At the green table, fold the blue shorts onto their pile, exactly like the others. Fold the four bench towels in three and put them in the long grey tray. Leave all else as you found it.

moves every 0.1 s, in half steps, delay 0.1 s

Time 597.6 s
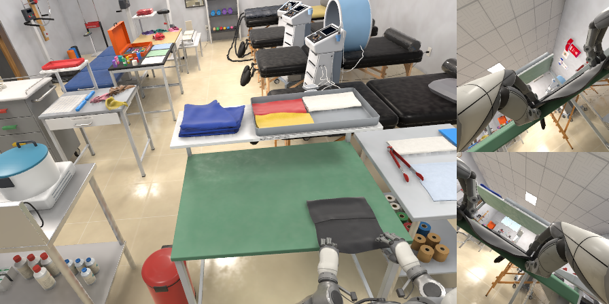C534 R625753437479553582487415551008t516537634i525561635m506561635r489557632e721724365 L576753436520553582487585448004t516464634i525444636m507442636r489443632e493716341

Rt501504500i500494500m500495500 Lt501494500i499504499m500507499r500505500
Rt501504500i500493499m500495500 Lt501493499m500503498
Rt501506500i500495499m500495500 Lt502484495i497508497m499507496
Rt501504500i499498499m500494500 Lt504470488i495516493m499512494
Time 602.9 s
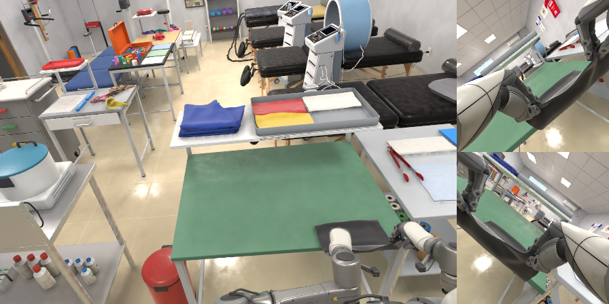C534 R626727421491592538480461590000t517543634i527557636m504554636r489552632e718720374 L577727420508592539482540410000t517459634i526447635m503449635r489452630e484698352

R500488530483500497500t505536481 L502488530482498504500t505463482
R502490534483502497500t505536481e492472536 L500488530482498504500t505463482
R500490535482502495500t505536481 L501490532482496504500t505463481
R500490535482500495500t505536481 L500492535482496504500t505463481
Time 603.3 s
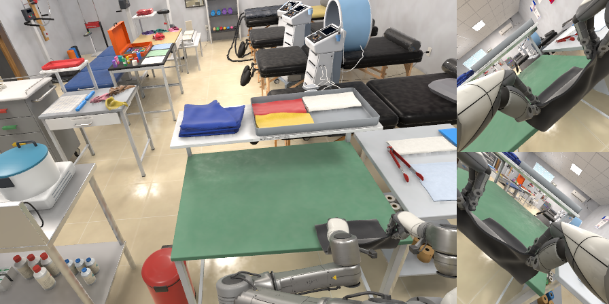C534 R626725428494596526480473594000t517543634i527556636m504554635r489552632e716715381 L577725427505596526483527405000t517458634i526447635m503449635r489452630e486692361

R500494535480500496500t505536481 L502494534482498504500t505463481
R501496537481500497500t505536481 L502496534480498504500t505463481
R501500537480500496500t505536481 L500498535480498504500t505464481
R501502537480500496500t505536481 L500502535480498504500t505464481e515470539
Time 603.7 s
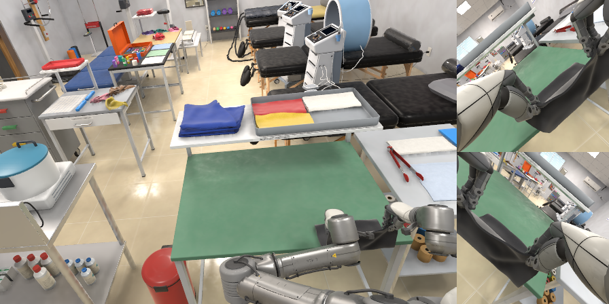C534 R626725436498599512479488597000t517543634i527556636m504554635r489552632e713710387 L577725434502599512484512402000t517458634i526447635m503449635r489452630e489686370

R501504537480500496500t505536481 L500504535480498504500t505464481e517470538
R502508539480500496500t505536481 L500506535479496503500t505464482e521476537
R501510537480500496500t505536481 L500508535481496502500t505464482e522480534
R500510535480500496500t505536481 L499510533481498502500t505464482e523484531
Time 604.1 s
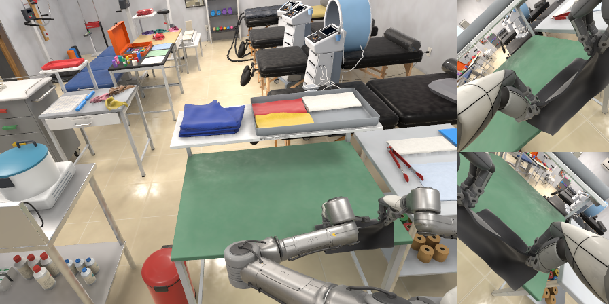C534 R626727444501600496479504598000t517543634i527556636m504554635r489552632e710706393 L577727441500600497486497401000t517458634i526446636m503449635r489452630e493681378

R501510532483500497500t505536481 L500510530482498504500t505464482
R501512528483500497500t505536481 L501510526482498504500t505464482
R501514526485500496500t505536481 L500512524484500503500t505464482
R500514524488500497500t505536481 L500514524486500502500t505464482m503510495
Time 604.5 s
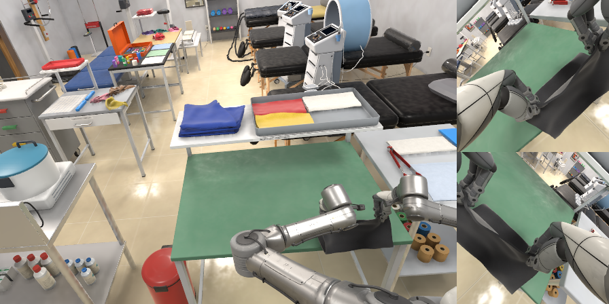C534 R626730450504598483479518596000t517543634i527556636m504554635r489552632e706703397 L577730447498598483487482402000t517458634i526446636m503449635r489452630e498678383

R502516523488500497500t505536481 L499516522487498501500t505464482
R501518522488500497500t505536481 L500518520488498503500t505464482
R502520519488500497500t505536481 L501520517488500503500t505464481
R502522519488500497500t505536481 L499522518486500502500t505464481
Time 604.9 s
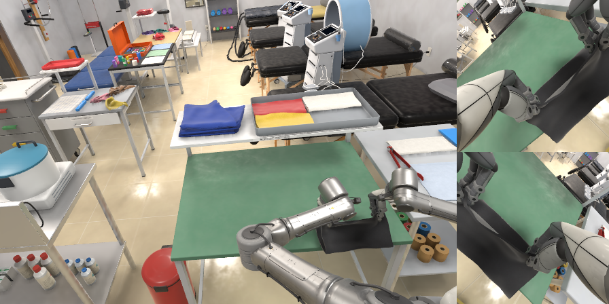C534 R626734454506596473479528594000t517543634i527556636m504554635r489552632e702701399 L576735451496596473488473405000t517458634i526446636m503449635r489450631e503678387

R501524517488500497500t505536481 L501522517486500502500t505464481
R500526515488500497500t505536481 L500522515487500501500t505464482
R502526514488498497500t505536481 L501526513487500501500t505464482
R501524513488498497500t505536481 L500524511488500503500t505464482
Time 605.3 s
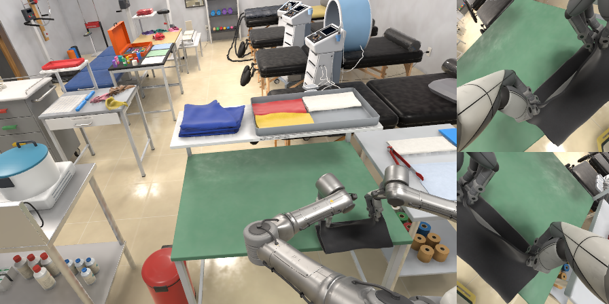C534 R626740458508593463480538590000t517543634i527556636m504554635r489552632e698700401 L576740455496593462488462408000t517458634i526446636m503449635r489450631e508679391

R501520508492500497500t505536481e484492509 L499518507492500501500t505464482
R501514502495500498500t505536481 L499510503496500502500t505464482
R502504499t505536481 L500504500498500501500t505464482
Rt505536481 Lt505464481
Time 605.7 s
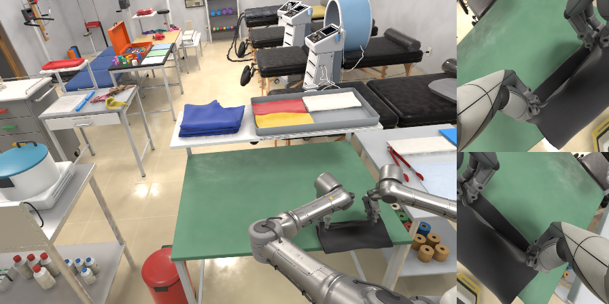C534 R625743459510590458480543588000t517543634i527556636m504554635r489552632e696699403 L576743456495591458488458410000t517458634i526446636m503449635r489450631e511680392

Rt505536481 Lt505464481
Rt505536481 Lt505464482
Rt504533484i493479490m501491495r500501500 Lt504468484i494519491m502509495r500497501
R502498499t501514493i497494496m502503498r500509500 Lt501486493i498502499m503496499r500492501
R502498499503500501500t498491499i499513500m502520501r500520501 Lt498509499i501485500m501480502r500477501
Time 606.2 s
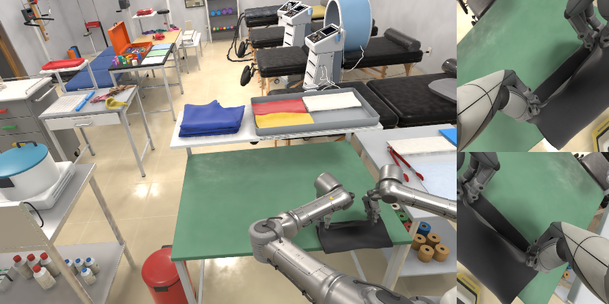C534 R626743459510590459480543588000t517543634i527557636m505555635r488554632e696699402 L576743456495591458489458410000t517457634i526445636m505447635r489446632e511680392

R501496502t497480500i499519500m501523500r500522500 L500498500t497520500i499481499m501477501r500476500
Rt496476501i499523499m501519500r500514499 L501498502503500501500t496523501i499478498m501483499
R500498500t498486501i499512499m500508500r500509499 Lt498513501i499487500m501490499r500492499
R500498500t499496500 L502498499
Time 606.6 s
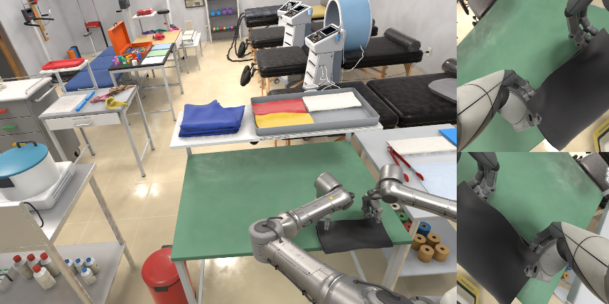C534 R626743460509591460480542589041t514522634i525580635m507579635r488576631e696699402 L576743457494591459489459410039t514478634i525421635m507423635r489423631e511680393

R500498500503500501500i500499500 L501496502502500499500t500500501r500498500
R501498502t500501500i500499500 Lt500499500i500501500
L500498500502500499500
R501498502502500499500 L500498500
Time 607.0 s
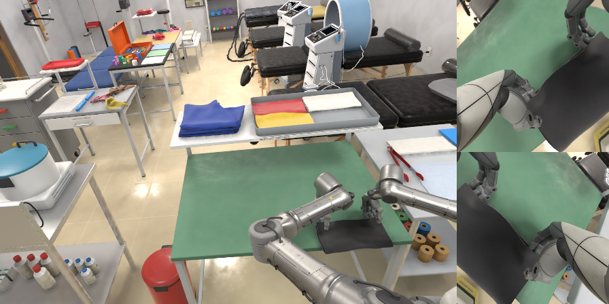C534 R626743460509591460480541589041t514522634i525579635m506579636r488579631e696699402 L576743457495591460488460409040t514477634i525421636m507421635r489421631e511680392

L501498502503500501500
R500498500503500501500 L501498502
R500498500
hold
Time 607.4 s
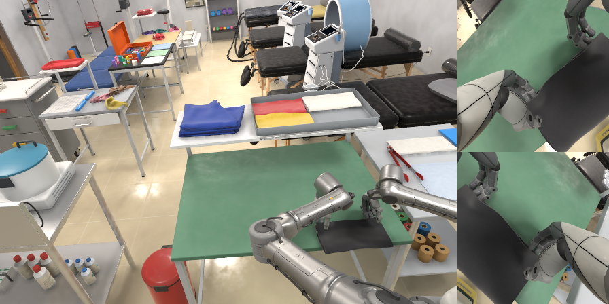C534 R626743461509592462479539590041t514522634i525579635m506579636r488579631e696699402 L576743458495592461489460409040t514477634i525421636m507421635r489421631e511680393

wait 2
R502498504503500501500 L500498504504500498500
R500496511504500500500 L500496511
R501494517507500501500 L499494518506500499500
R500492520508500503500 L500492520509500500500
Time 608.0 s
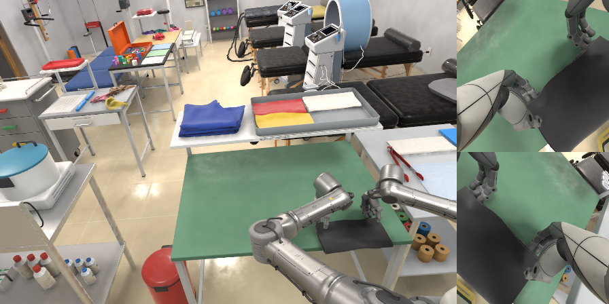C534 R625743463509593464479537590041t514522634i525579635m506579636r488579631e696698403 L576743460495593462488462408040t514477634i525421636m507421635r489421631e511680393

R501490517508500503500 L499490518511500500500
R500488511510502502500 L499488513510500498500
R500486504512502501500 L498484505510500498500
R500482500514500502500 L500482500513500499500e489494494
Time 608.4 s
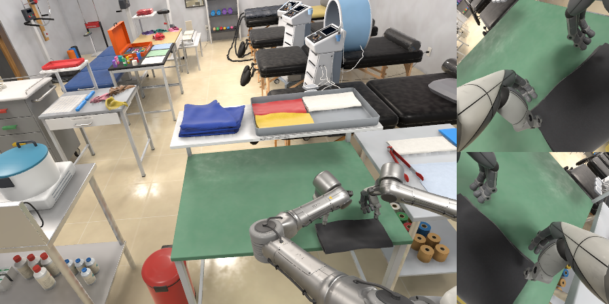C534 R625741467507595470479531593041t514522634i525579635m506579636r488579631e697698403 L576741464496595469488469406040t514477634i525421636m507421635r489421631e510680392

R501472493517500503500 L501474493519500498500
R501466488520500504500 L501466488521500497500
R502464486522500505500 L501462487523502497500
R503468483522500505500 L500466485523502497500
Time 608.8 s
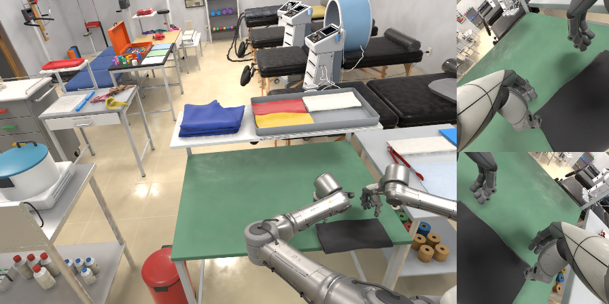C534 R625735466504598483479518596041t514522634i525579635m506579636r488579631e702700400 L576735463497598482487482402040t514477634i525421636m507421635r489421631e504679388

R502478479522500505500 L501478482523500497500
R504488474524500505500 L500488476524500496500
R502492466525500506500 L502492466525502498500
R504494455527500506500 L502494455527502497500
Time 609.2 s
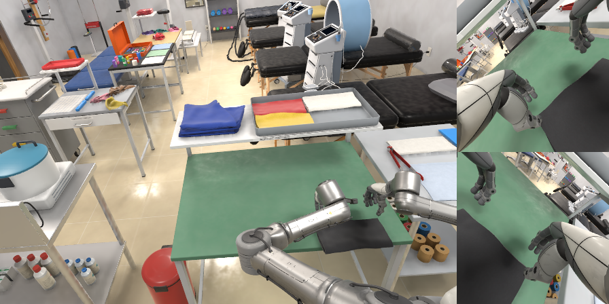C534 R626731462500600500478500598041t514522634i525579635m506579636r488579631e707704395 L576731460500600500486500401040t514477634i525421636m507421635r489421631e498683382

R504496446527500506500e531532462 L502496446527502497500
R503496437527500506500e530532458 L502498440526502495500
R504498430525500506500e527538453 L503498433526504495500
R504500426524500505500e523540448 L503500429524504496500
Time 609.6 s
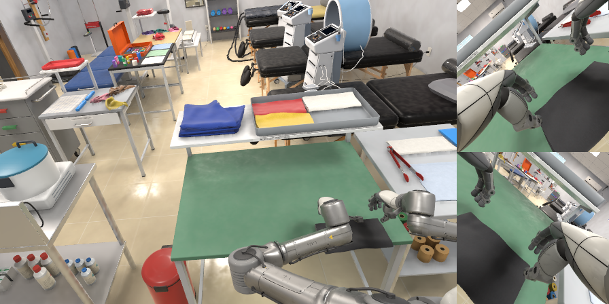C534 R626730452496598520479479596041t514522634i525579635m506579636r488579631e714712385 L576730450503598520485520403040t514477634i525421636m507421635r489421631e492691370

R504502435520500504500e517534455 L502500436521502497500
R502502451515500504500e511524466 L503500453514500498500
R501504473 L504504474508500499500
hold
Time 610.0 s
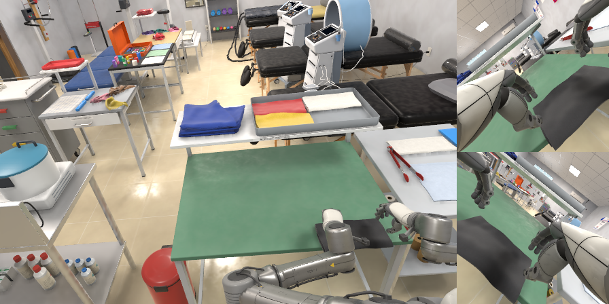C534 R626729440492594533480466592041t514522634i525579635m506579636r488579631e717717378 L577729439506594533485534407040t514477634i525421636m507421635r489421631e489697362

R502500499
L499498498
hold
hold
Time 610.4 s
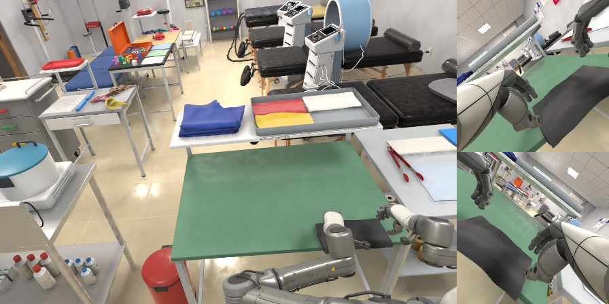C534 R626730440492594533480466592041t514522634i525579635m506579636r488579631e717717378 L577730438506594534485534407040t514477634i525421636m507421635r489421631e489697362

R501504488507500501500t499497500i500504500m500503500r500504500 L502504490506500499500t499504500i500496500m500497500r500496500
R501510478512500503500t499493500i500507500m500507500r500508500 L504510479513502499500t499507500i500493500m500493500r500493500
R500516465520500504500t498490500i500510500m500510500r500510500 L505516467518502496500t498510500i500490500m500490500r500490500e495530459
R499522459524500505500t498489500i500510500m500510500r500510500 L505522463524502494500t498510500i500490500m500489500r500490500
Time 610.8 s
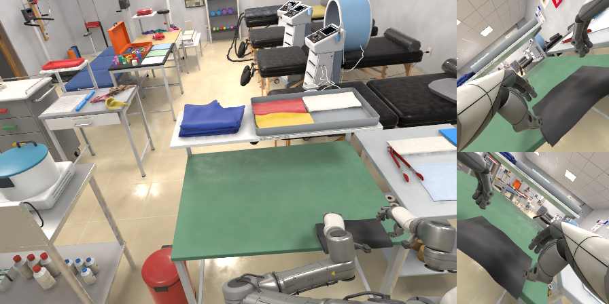C534 R626731437491592539481460590051t513518634i525584635m506584636r488585631e718721373 L577731436507592539484540410050t513482634i525416636m507416635r489415631e488701356

R499528459527500506500i500507500m500507500r500507500 L505528463526504495500t499508500i500492500r500492500
R499530463527498506500i500504500m500504500 L506532464526504495500
R500532470527498506500 L508532470528504494500
R499534474527498507500e512520453 L506534475528504494500e512540442
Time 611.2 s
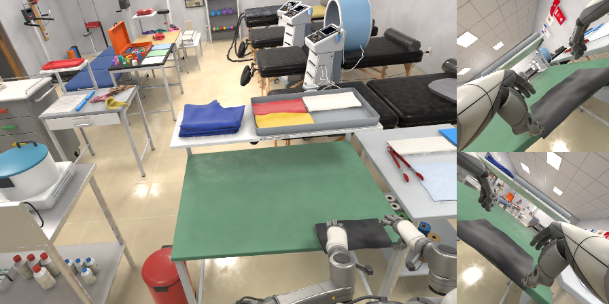C534 R626736430488582555482443580068t512509634i525593635m506593636r488594631e721727360 L578736429511582555484557419069t512491634i525406636m507407635r489406631e489711342

R497536479527500507500e509516461 L507534482526504495500e511536451
R495536485527500506500 L507536486526502495500e515534456
R493538490525498506500 L507538490526502495500
R493542494523496507500 L509542496524504496500
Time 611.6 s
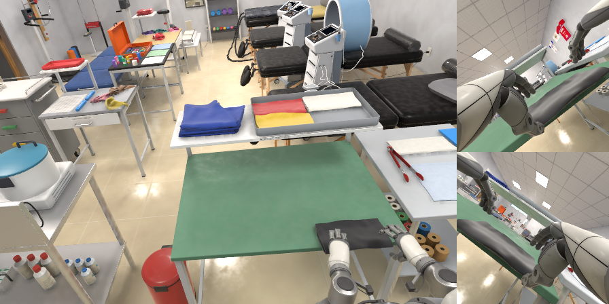C534 R625743427485569571485428567069t512509634i525594635m506593636r488594631e722731352 L580743426515569570485572432069t512492634i525406636m507407635r489406631e492719333

R493546499522496505500 L511546500524504494500
R493544503522498505500 L511546504522502495500
R494538507518498505500 L507538506517502494500
R498528510515498504500 L504528509514502496500
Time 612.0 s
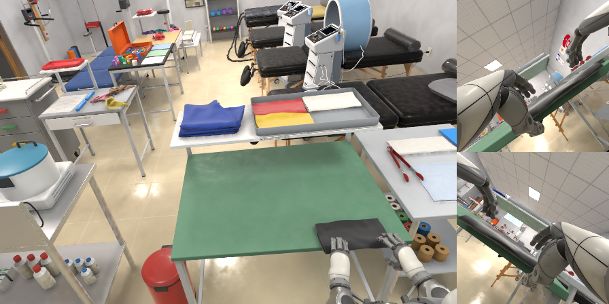C534 R623752428481556581487417554069t512509634i525594635m506593636r488594631e719733351 L582752427518556581487583446069t512492634i525406636m507407635r489406631e497724331

R498518516 L503518516508502499500
R499512522 L501512522
R501506526 L498506525
R501504526 L499502527
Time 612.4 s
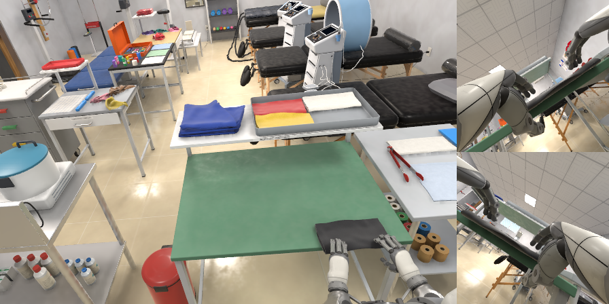C534 R623756432479551583487414550069t512509634i525594635m506593636r488594631e717732353 L582756431520551583488586450069t512492634i525406636m507407635r489406631e499724335

R500500524 L500500524
R499498522 L499498522
R501496522 L500496520
R500496520e496492521 L500496520
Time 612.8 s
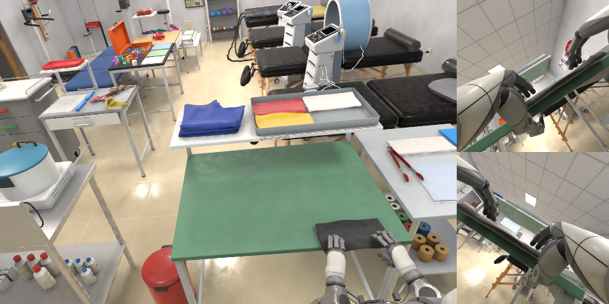C534 R622756437479552583487414550069t512509634i525594635m506593636r488594631e716732356 L582756437520552583487586450069t512492634i525406636m507407635r489406631e500724338

R500498515 L500498515
R500498511 L500498511
L500496504
hold
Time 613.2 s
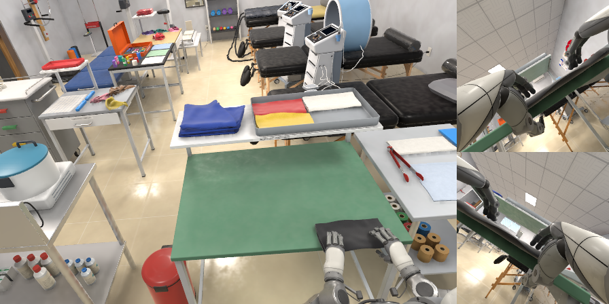C534 R622756441479552583487414550069t512509634i525594635m506593636r488594631e716731359 L582756440520552583487586450069t512492634i525406636m507407635r489406631e501724340

L499498498
hold
Rt500501500i500498500m500498500r500498500 Lt500497500i500501500m500502500r500502500
Rt501504500i500494500m500495500r500495500 L500498500t501494500i500504500m500505500r500505500
R502498499500498500500m500495500r500495500 L498498501
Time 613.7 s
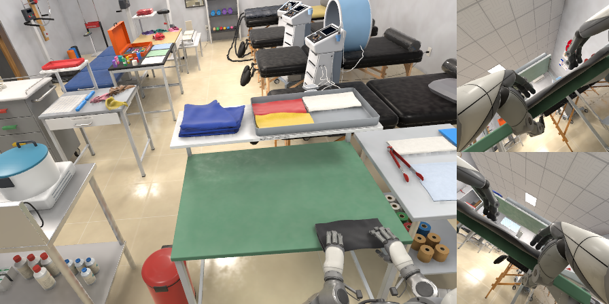C534 R622756441479552583487414550067t512509634i525592635m506592636r488593631e716731359 L582756440520552583487586450067t512490634i525407636m507408635r489407631e501724340

R503496497t501504500i500495500m500495500r500495500 L497498499501500497500t501496500i500504500m500505500r500505500
Rt501504500i500495500m500495500r500495500 L498496496t501496500i500505500m500505500r500505500
R502496495t501504500i500495500m500495500r500495500 L499496494i500505500m500505500r500505500
R502496495t501504500i500495500m500495500r500495500 L500494496t501496500i500505500m500505500r500505500
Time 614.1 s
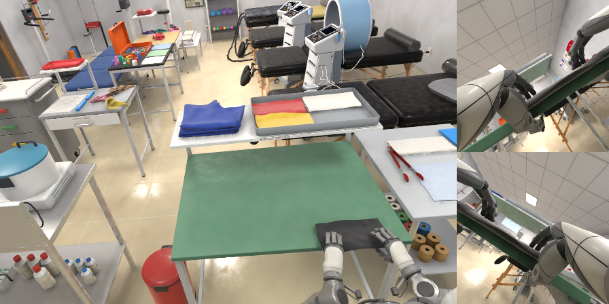C534 R622756440479552583487414550055t513514634i525585635m506585636r488586631e717730358 L582756440521551583489586450054t513484634i525413636m507415635r489414631e500724340

R502494495t501504500i500495500m500494500r500495500 L500494496t501496500i500505500m500505500r500505500
Rt501504500i500495500m500494500r500495500 L500494496i500505500m500505500r500505500
R500496496t501504500i500495500m500494500r500495500 L500496496t501496500i500506500m500505500r500505500
R502494495t501504500i500495500m500494500r500495500 L500494496t501496500i500506500m500505500r500505500
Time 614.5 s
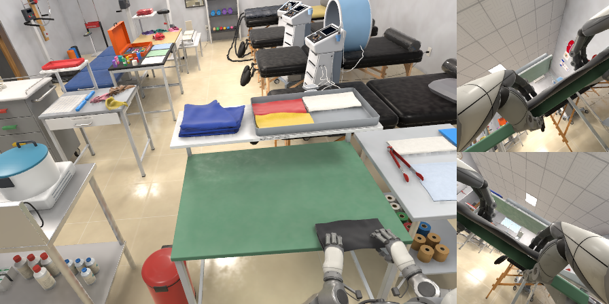C534 R623755440479552583487414550043t513519634i525579635m506579636r488579631e717730358 L581755439521551583488586450044t514480634i525419636m507421635r489420632e500724339

R502494495t501504500i500495500m500494499r500495500 L499494494t501496500i500506500m500505500r500505500
R502494495t501504500i500495500m500494499r500495500 L499494494t501496500i500506500m500505500r500506500
Rt501505500i500495500m500494500r500495500 L500496496t501496500i500506500m500505500r500506500
R500496496t501505500i500495500m500495500r500495500 L500496496t501496500i500506500m500505500r500506500
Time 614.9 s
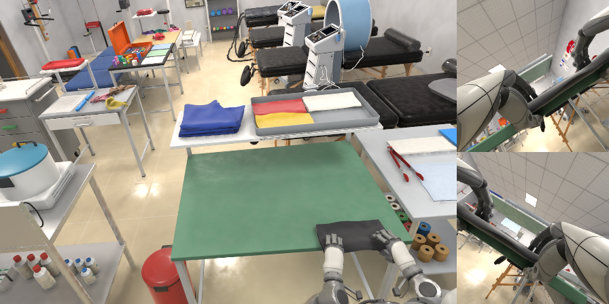C534 R623754439479552583487414550032t514524634i525573635m506572635r489573631e718730358 L581754438521551583488586450032t514475634i525427636m507427636r489427632e499723338

R502496495t501505500i500494500m500494500r500495500 L500496496t501496500i500507499m500506499r500506500
R502496495t501505500i499494500m500493499r500495500 L500496496t501496500i500507499m500506499r500506500
R502496495t501505500i499494500m500493499r500494500 L500496496t501496500i500507499m500506499r500506499
Rt501504500i500493499m500493499r500494500 L499496494t501496500m500505500r500507499
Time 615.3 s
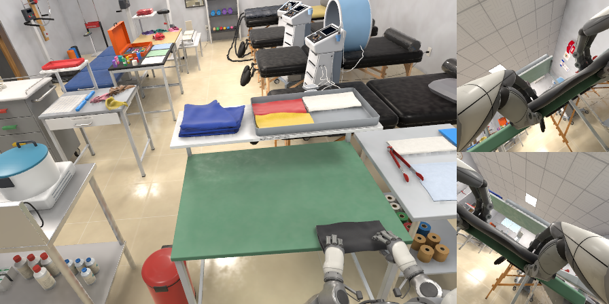C534 R623753438479552583487414550021t515530634i525567636m506567636r489567632e718730357 L581753438521551583488586450021t515470634i526433636m507432635r489433632e499723338

R503498497t501504500i500492499m500493499r500494500 Lt501496500i499506500m500505500r500506499
R502498495t501504500i500493499m500493499r500493499 L498498495t501496500i499506500m500505500r500506500
Rt500499500i499493499m500493499r500493499 Lt501496500i499507499m500506499r500506500
R502500495i499492499m500492499r500493499 L498500496t501496500i500509499m499507499r500507499
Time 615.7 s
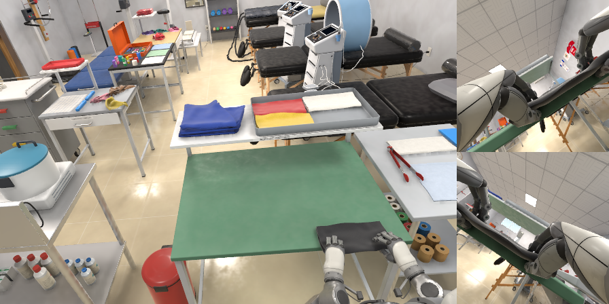C534 R623753437478552583487414550012t516534634i526562636m507563637r489561632e718730357 L581753437521551583489586450013t516465634i525437637m507436636r489439632e498723338

Ri499492499m500497498r500493499 L498500495t501496500m499507499r500508499
R505502496i499491499r500492499 Lt501495500i499505499m500507499r500508499
R503502497t501509498i498493497m499494497 Lt501494500i498503499m500508499
Rt502522493i497486493m499490496r500493497 Lt500497499i498506498m500504498r500505498
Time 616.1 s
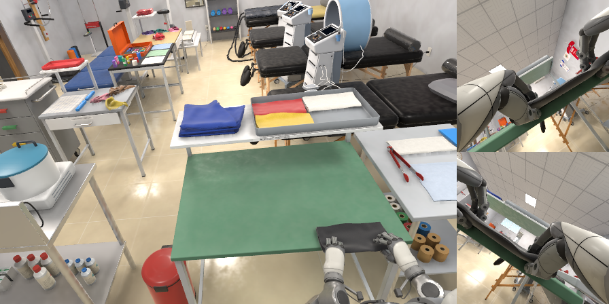C534 R623752437478551583487414550012t515531634i526559637m507561636r488557633e719730357 L581752437521551584489586451008t516464635i526439637m507440637r489443633e498723337

Rt504534487i495480490m499487495r501491496 Lt502484495i497516495m499508496r500507497
Rt504535484i495477488m499487494r501491496 Lt504470488i496524492m499512494r500508496
Rt504532485i493478489r501492496 Lt505461482i494528488m499515493r500509496
Rt504532485m499486494 Lt505463482
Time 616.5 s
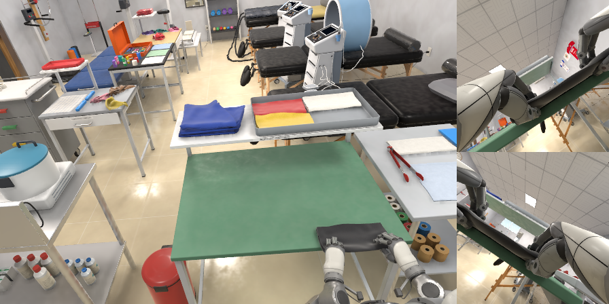C534 R623752437478551583487414549003t517539633i526558636m506558636r489555632e719730357 L581752437521551584488586451004t517461634i519441637m507442637r489444633e498723337

Rt504532485i494477489 L498504496498500501500t505463482
Rt504532485 Lt505463482i496526488m498515492e496494506
Rt504533485i493476489m500485493r500494497 Lt505463482i495526488
Rt504533485 Lt505463482
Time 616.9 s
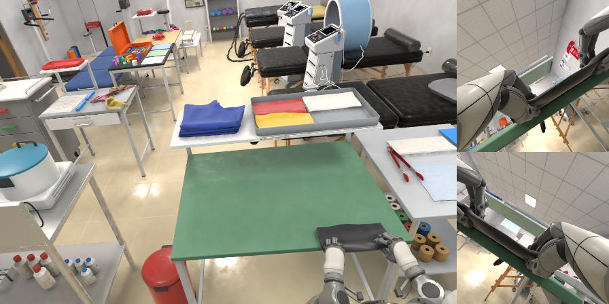C534 R623752437478551583487414549003t517539633i527557636m506558636r489555632e719730357 L581752436521551584488586451002t517460634i525443637m508441637r489444633e498722338

Rt504533485 Lt505463482m497516492
Rt504533485i493475489 L500506500t505462482
R502506499t504533484m497484493 L500504500t505462482
R502502499497500499500t504534484 L500500500496500502500t505462482
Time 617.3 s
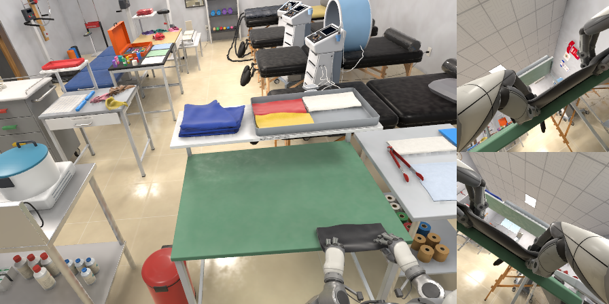C534 R623751437478551583487414549003t517538633i526557637m508558636r489554632e719730357 L581752436521551584489586451002t517460635i525443637m509442637r489445633e498722338

R503496501495500498500t504535483 L500494500t505462482
R502486504493500499500t504536484r500496498 L499484503495500502500t505462482
R502478504493500499500t504536484 L499476503493500503500t505462481
R502472504493502499500t504536483i493475488 L500470504493502503500t505462481
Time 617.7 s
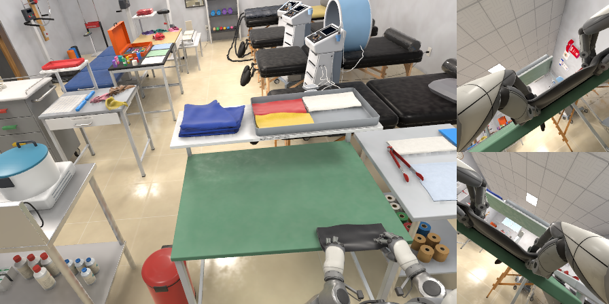C534 R623750437479554581486416552002t516538634i526557636m502556636r489550630e720730357 L581750437520554582488584448002t517461635i525443636m509441637r489447632e497721338

R502468505492502497500t504536483 L500466504492502501500t505462481
R504462509490500498500t504536483 L500462509490500502500t505462481
R504460514490500498500t504536483e507486521 L499458513491498504500t505462481
R504456520490500498500t504536483 L503456521491500504500t505462481r500505498
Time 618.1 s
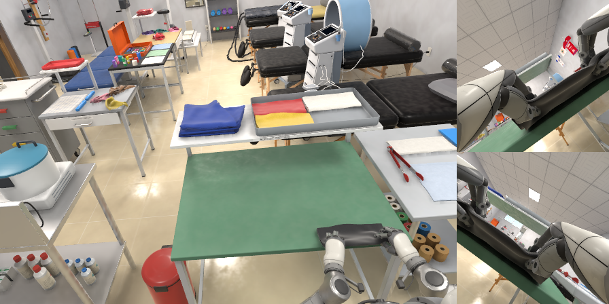C534 R623743439480560577485420558002t516538634i526556636m502556637r489549629e721728359 L581743439520560578486580442002t517461635i525444636m510442637r489448631e495719339

R506454524489500496500t504536483 L504454524488500503500t505462481
R508452527488500497500t504536483 L505450526488500503500t505462481e495474542
R509450529488500497500t504536483 L506450528489500505500t505461481e493468549
R509452531489502496500t504536483 L506450532489500505500t505461481e496466554
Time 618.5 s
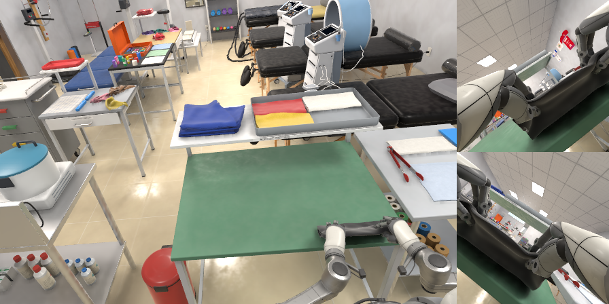C534 R624734444481567572483426565002t516537634i526556636m502556637r489549629e722724365 L582734444519566572485575435002t517461635i525444636m510442637r488449631e494715347

R510452533489502496500t504536483 L508452532491500504500t505461481e500466555
R510452533492500497500t504536483 L508452532491500504500t505461481
R513452534492500497500t504536483 L508452533493500503500t505461481
R514454537t505536483e507462541 L510454537493500503500t505461481
